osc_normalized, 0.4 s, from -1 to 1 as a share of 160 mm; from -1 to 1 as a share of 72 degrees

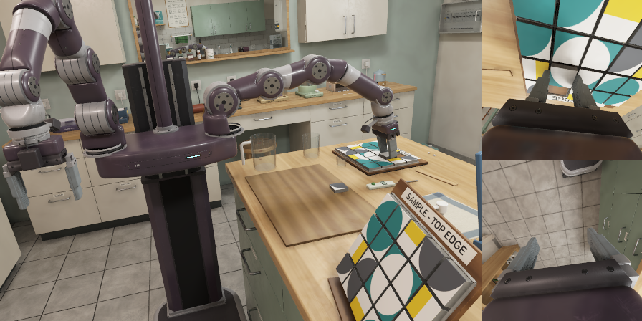R 424 -243 232, 0 0 -100, 0 100 0, 94. L 74 798 40, 0 20 -98, -100 -2 0, 45. Base. Camera 1134 23 515, -92 18 -35, 23 97 -9

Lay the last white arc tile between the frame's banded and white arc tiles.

[0.000, 0.000, 0.000, 0.000, 0.000, 0.000, -1.00, -0.005, -0.002, -0.009, 0.001, -0.001, 0.000, -0.28, 0.000, 0.000, 0.000]
